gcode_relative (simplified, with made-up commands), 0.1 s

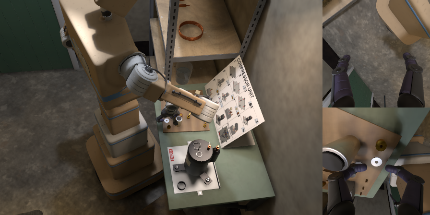R 207 -194 821, 2 17 -98, -99 12 0, 40, tips 0 -28 130, 0 28 130. L 40 356 642, 7 6 -100, -69 -72 -9, 126, tips 0 74 146, 0 -73 147. Base. Camera -252 -864 2181, 29 46 -84, 88 -48 4

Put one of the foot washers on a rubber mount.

T1 G91 G1 X-0.1 Y-0.4 Z-3.9 A0.0 B0.0 C0.0 S39.3
